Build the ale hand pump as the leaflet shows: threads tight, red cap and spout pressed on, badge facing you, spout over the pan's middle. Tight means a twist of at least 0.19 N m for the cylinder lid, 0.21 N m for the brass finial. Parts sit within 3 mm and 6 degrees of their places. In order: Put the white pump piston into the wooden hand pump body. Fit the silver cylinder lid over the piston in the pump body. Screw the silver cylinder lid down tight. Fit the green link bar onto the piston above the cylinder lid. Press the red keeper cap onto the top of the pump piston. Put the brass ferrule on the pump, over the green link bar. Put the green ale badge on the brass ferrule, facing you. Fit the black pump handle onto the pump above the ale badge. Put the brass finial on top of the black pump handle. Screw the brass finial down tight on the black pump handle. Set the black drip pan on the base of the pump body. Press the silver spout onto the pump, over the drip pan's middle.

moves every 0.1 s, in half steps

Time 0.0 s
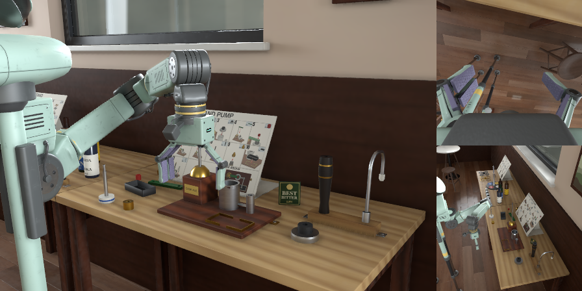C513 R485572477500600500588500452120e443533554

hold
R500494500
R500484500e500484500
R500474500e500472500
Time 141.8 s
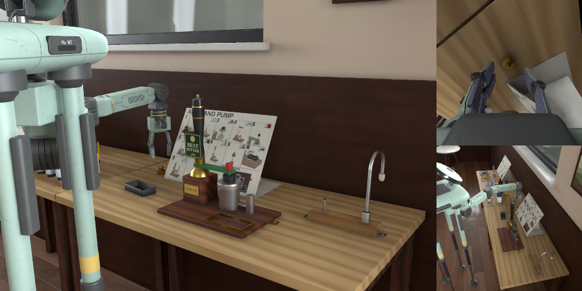C513 R438608691500600500593500537056e386554617

R501544494
R500546496
R500544498
R500542500
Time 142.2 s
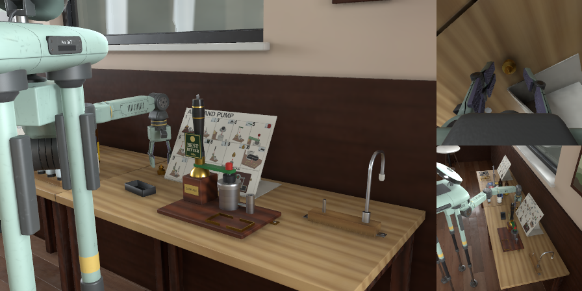C513 R438617690500600500593500537056e384559618

R500536500
R500530500
R500520500
R500514500
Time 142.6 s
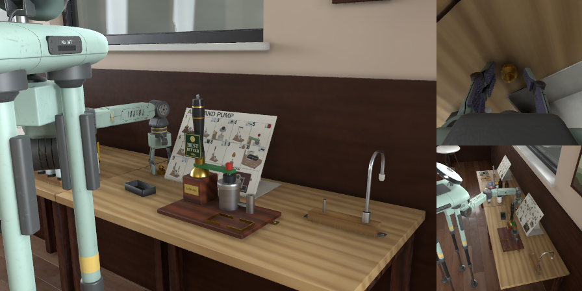C513 R438624690500600500593500537056e384562618

hold
hold
R500500500500500500467
hold
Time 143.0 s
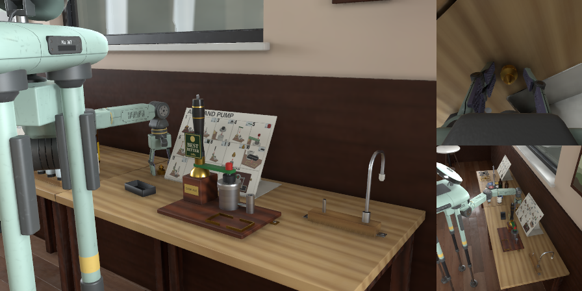C513 R438624690500600500593500537056e384562618

hold
hold
hold
hold
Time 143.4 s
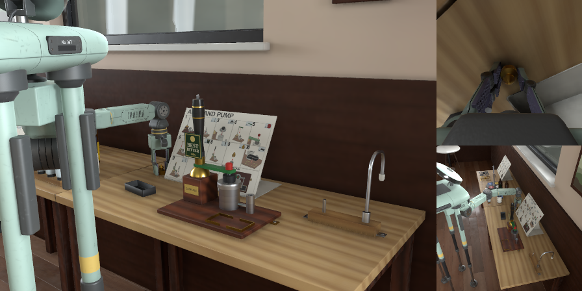C513 R438624690500600500593500537031e384562618

hold
hold
hold
R500500500500500500490
hold
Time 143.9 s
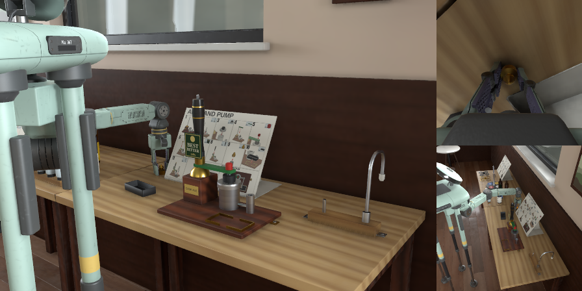C513 R438624690500600500593500537030e384562618

hold
hold
hold
R500494500
R500486498500498500500
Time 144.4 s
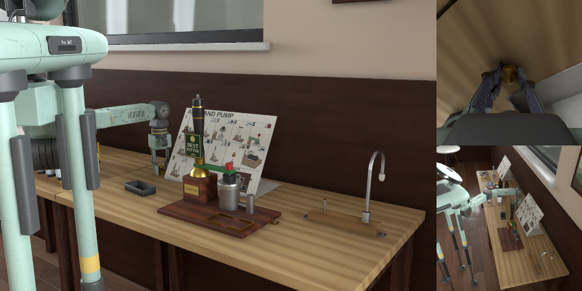C513 R438624690500600500593500537030e384562618

R501472494500494500500
R501460486500488500500
R504444472500480500500
R505432460500470500500
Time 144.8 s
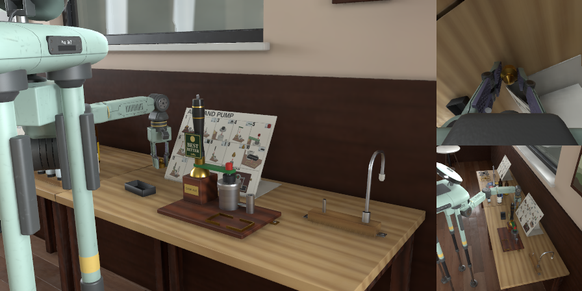C513 R439615685500600500588500547030e381558617

R507418446500458500500
R510414437498450500500e467464491
R510412431498446502500
R510412429498444502500
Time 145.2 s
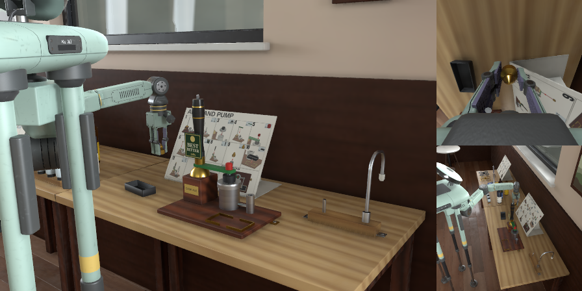C513 R441596672500600501565500576030e373550615

R513410425498442500500
R512410427496444500500
R510410427496444500500
R510410427498442500500
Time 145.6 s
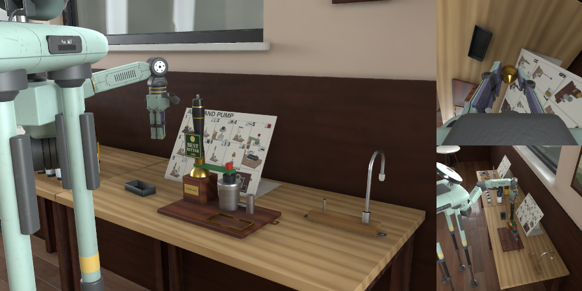C513 R443578657500600500529500596030e369539612

R512410427498442500500
R512410427498442500500
R512410427498444500500
R510410427498442500500
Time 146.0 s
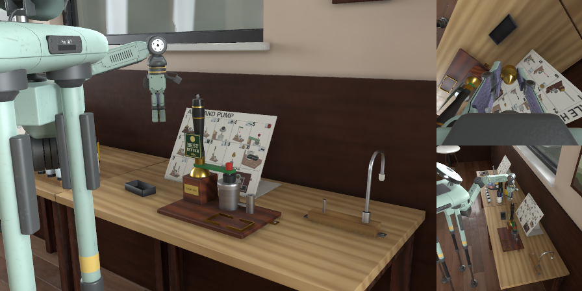C513 R446559641500600500488500599030e367527607

R512410429498442500500
R512408427498442500500
R514412427498444500500e511448471
R518416427498442500500e518464481
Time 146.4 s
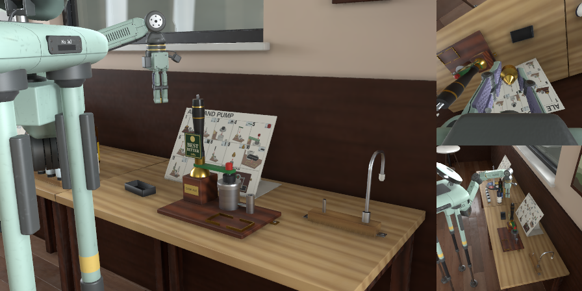C513 R448541626501600499449501586030e368514600

R530432430498444500500e529480494
R544446432498442500500e539478495
R558468435498444500500e550484500
R572482438500444500500e562494507
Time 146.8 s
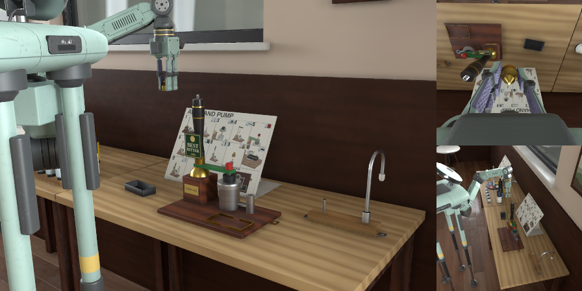C513 R459531611501600499418501557030e376509599

R583496441500446498500e571502512
R587506443500448498500e575504511
R576508452500454498500e568504506
R562506461500462498500e556502501
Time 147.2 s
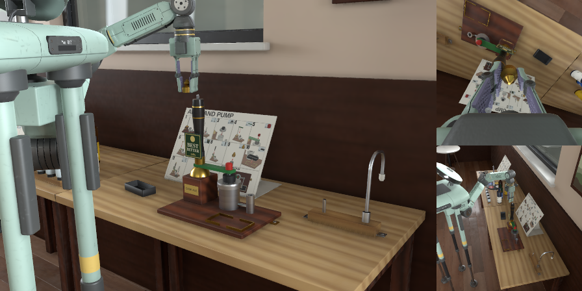C513 R476532600502600500403502525030e392509601

R540504473498474498500e538502501
R525502484498484500500e524502500
R511500493
R502500496500498500500
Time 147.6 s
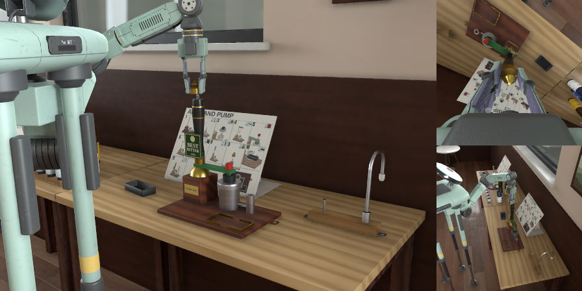C513 R481532597502600499401502515030e398510601

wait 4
R500498500
hold
hold
hold
R500500502
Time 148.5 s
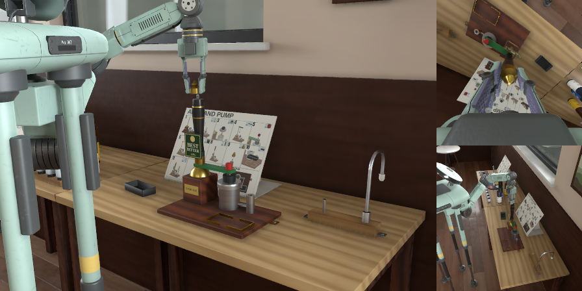C513 R481532597502600500401502515030e398509601

R502500504
R503500506
R503502508
R503502510502500502500
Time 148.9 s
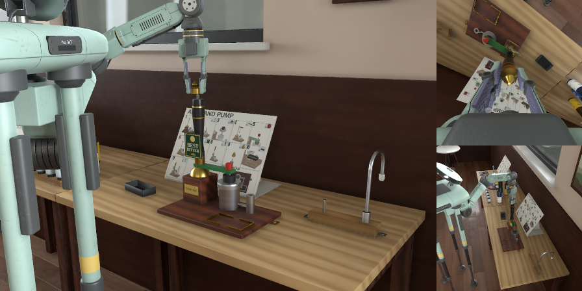C513 R481532599502600499401502515030e398510601

R503502510
R505500508
R505500508
R503502508500500502500
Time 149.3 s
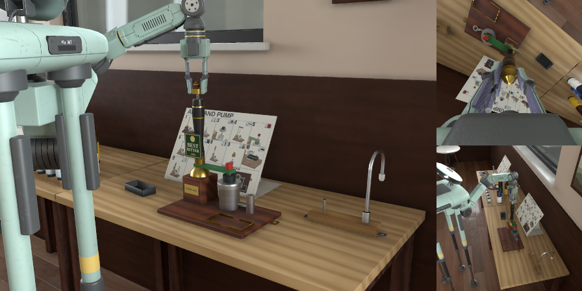C513 R482533601501600500401501515030e400510601

R503502508
R503502508
R501506506
R500508502
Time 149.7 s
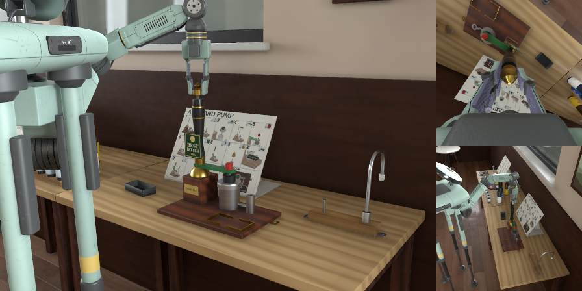C513 R483534602500600500401500515030e400510601

R500510500
R500510500
R500510500
R500508500
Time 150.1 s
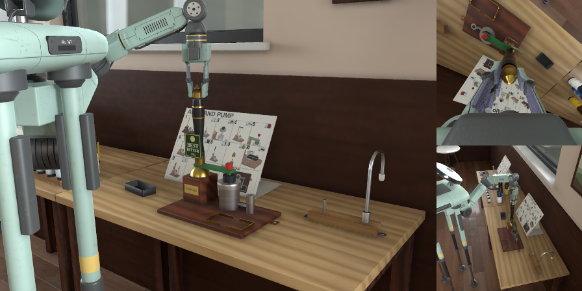C513 R482536602500600500401500515030e400511602

R500508500
R500500500
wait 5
R500500500500548500500
R500500500500594500500
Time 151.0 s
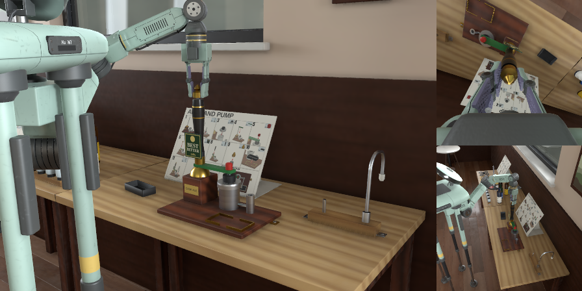C513 R482536602500600500407500536030e400512602

R500500500500614500500
R502500500500616500500e511520511
R502500500500618500500e504508504
R502500498500618500500e500500500
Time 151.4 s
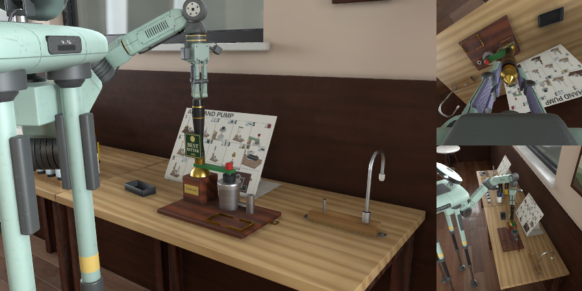C513 R482536602500600500466500594030e402517605

R502500498500616500500e500500500
R502500498500614500500e500500500
R502500498500616500500e500500500
R502500498500614500500e500502500
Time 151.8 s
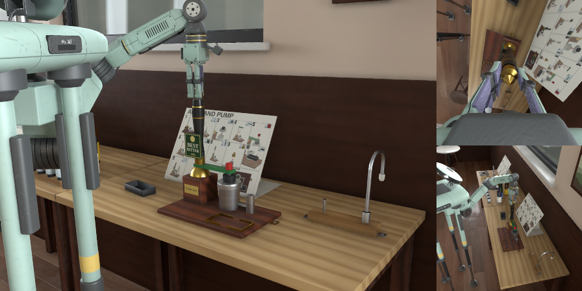C513 R482536603500600500547500588030e402517605

R502502496500616500500e500500500
R502502496500614500500e500500500
R502502496500616500500e498500500
R502502496500618500500e498502500
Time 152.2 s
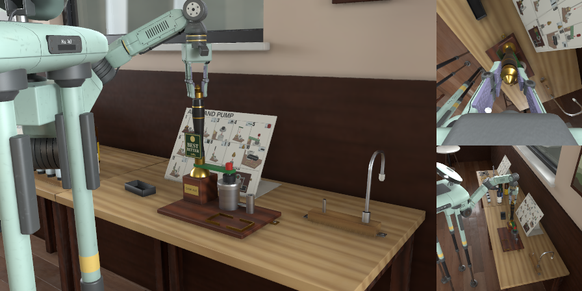C513 R482536603500600500597500524030e403517605

R500502496500618500500e498500500
R500502496500616500500e498500500
R500502496500618500500e498500500
R500502496500618500500e498500500
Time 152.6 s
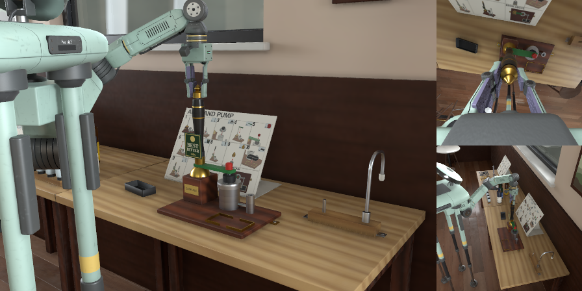C513 R483536603500600500582500443030e403517605

R500502496498616500500e498500500
R498502496498608500500e498500500
R498502496500570500500
R498502496500528500500
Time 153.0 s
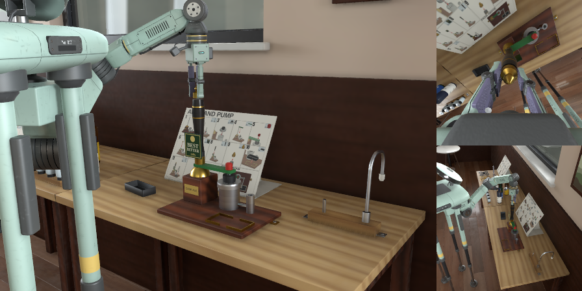C513 R483536602500600500534500406030e403517605

hold
hold
R500498500500500500500
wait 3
R500500500500498500510
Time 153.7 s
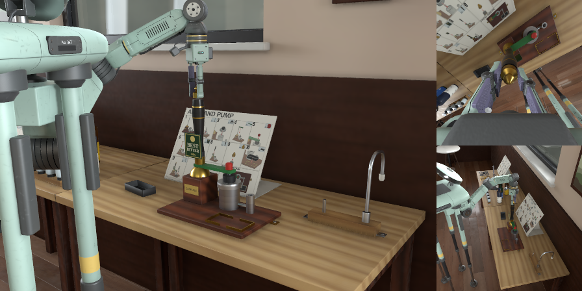C513 R483536602500600500533500405030e403517605

R500500500500500500509
R500500500500500500500
hold
R500500500500496500500
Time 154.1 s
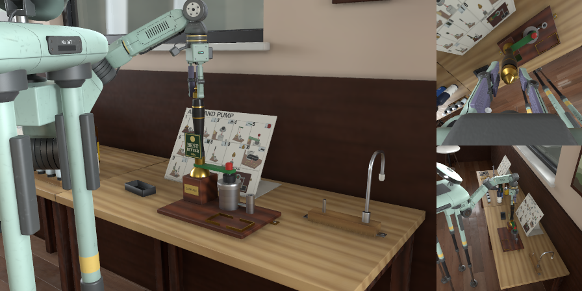C513 R483536603500600500533500406039e403517605

R498500498498462500500
R498502498498418500500
R498502498500394502500
R500502498500390500500e489478487
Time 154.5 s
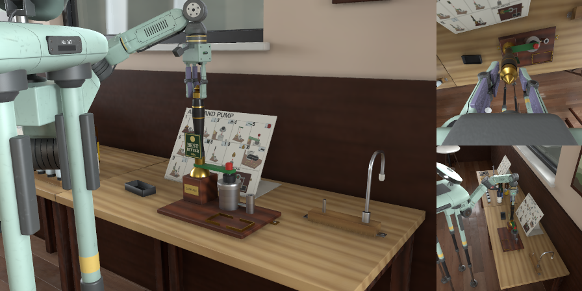C513 R482536602500600500573500432039e401513603

R500500500500386500500e493486491
R500500502500388500500e498500500
R500500502500386500500e500502500
R500500500500388500500e498500500
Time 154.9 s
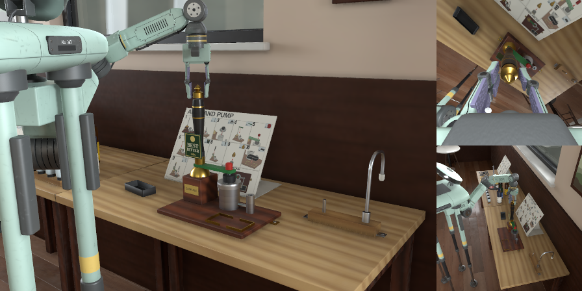C513 R483536602500600500600500508039e400512602

R500500500500386500500e500502502
R500500500500386500500e498498500
R500502500500388500500e498502500
R500500500500386500500e498500500
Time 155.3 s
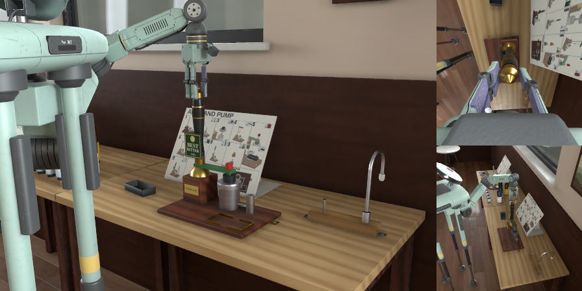C513 R483536602500600500561500579039e400512602

R500500500500386500500e498498500
R500500500500386500500e495488494
R500500500500386500500e495490492
R500498500500386500500e498496496
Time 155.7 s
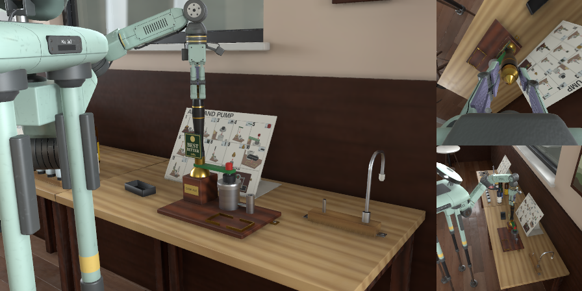C513 R483536602500600500482500598039e399510601

R500500500500388500500e500500500
R500500500500388500500e500500500
R500500500500388500500e500500500
R500500500500388500500e500500500
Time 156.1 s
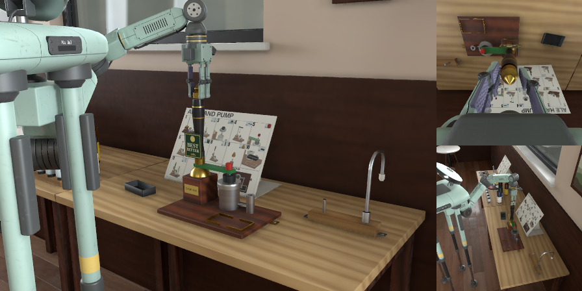C513 R482536602500600500416500554039e399510601

R500500500500388500500e502500500
R500500500500386500500e502500500
R500500500500386500500e502500500
R500500498500388500500e502500500
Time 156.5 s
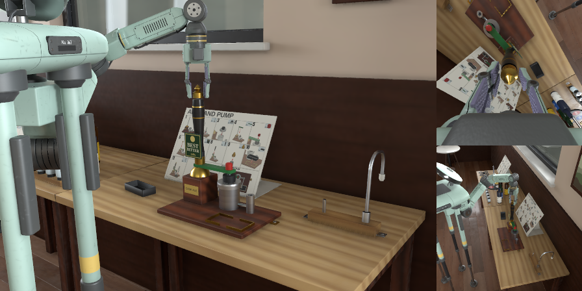C513 R483536602500600500404500474039e399510601

R500500500500388500500e502500500
R500500500500390500482e502500500
R500500500500422500500
R500500500500470500500
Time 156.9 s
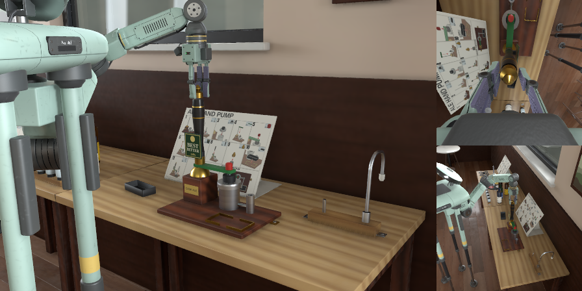C513 R483536602500600500445500416035e399510601

hold
hold
hold
R498500498500504500500
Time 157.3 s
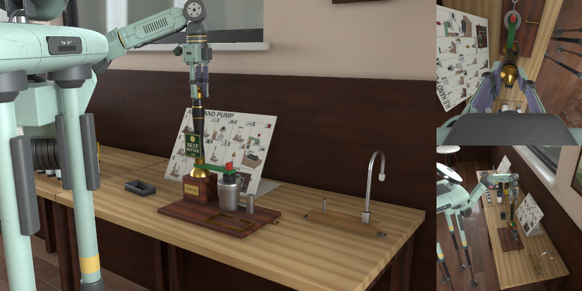C513 R483536602500600500448500415030e399509600

R498500498500540500500e509518513
R498500498500588502500
R498500500500618500500
R500500500500622500500
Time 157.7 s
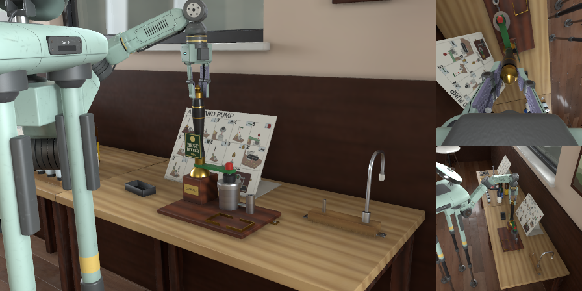C513 R483536602500600500412500453030e401515604

R500500500500622502500e509516509
R500500500500622502500e502502500
R500500500500624502500e500498498
R500500500500622502500e502500500
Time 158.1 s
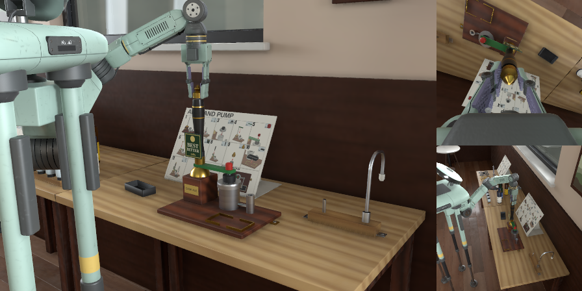C513 R482536602500600500408500539030e402517605

R500500500500624500500e502500500
R502500500500624500500e502500500
R502500498500622500500e502498498
R502500498500622500500e500500500
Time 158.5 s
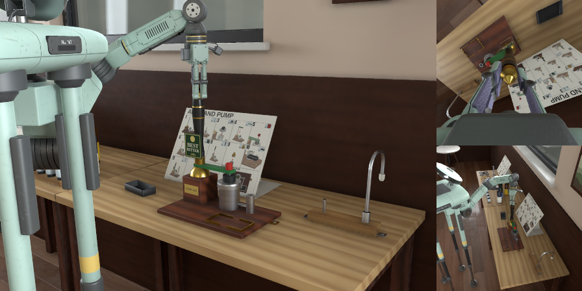C513 R482536602500600500474500597030e402517605

R502500498500622500500e500500500
R502500498500624500500e500500500
R502500498500624500500e500500500
R502500496500624500500e500502500
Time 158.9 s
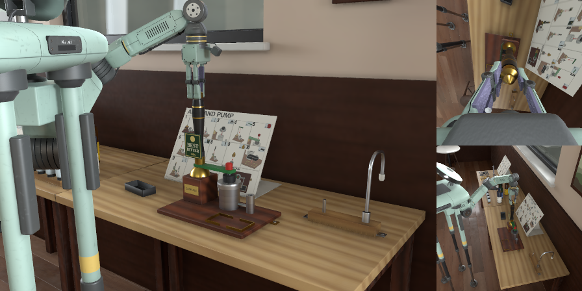C513 R482536603500600500559500581030e403517605

R502500496500622498500e500502500
R500500496500622498500e500500500
R500500496500622500500e498500500
R500500496500624500500e498500500
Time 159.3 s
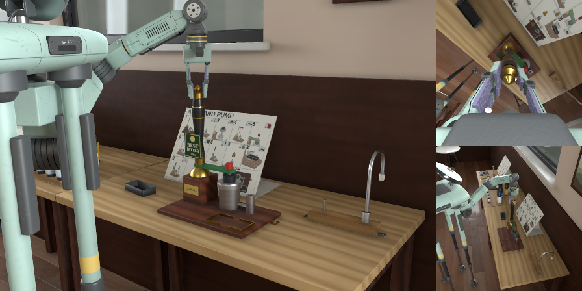C513 R483536603500600500600500504030e403517605

R500500496500622500500e498500500
R500500496500624500500e498500500
R500500496498622500500e498500500
R498500496498620500500e498500500
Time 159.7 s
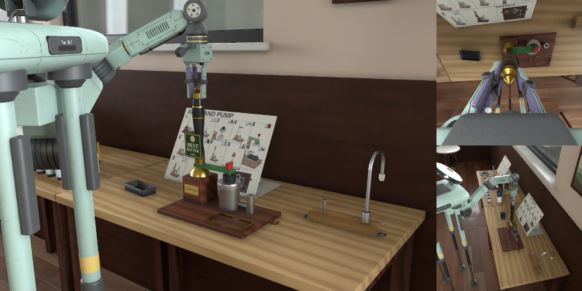C513 R483537603500600500566500425030e403517605

R498500496500584500500
R498500496498534500500
hold
hold
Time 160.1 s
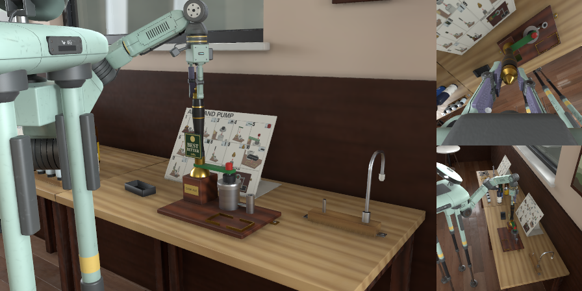C513 R483537602500600500533500406030e403518605

R500500500500500500500
hold
hold
hold
R500500500500500500510
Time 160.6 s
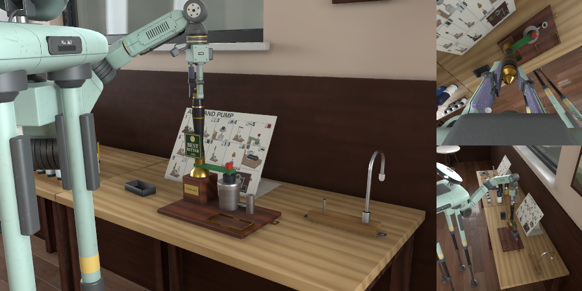C513 R483537602500600500533500406030e403518605

R500500500500500500509
hold
hold
R500500500500498500500
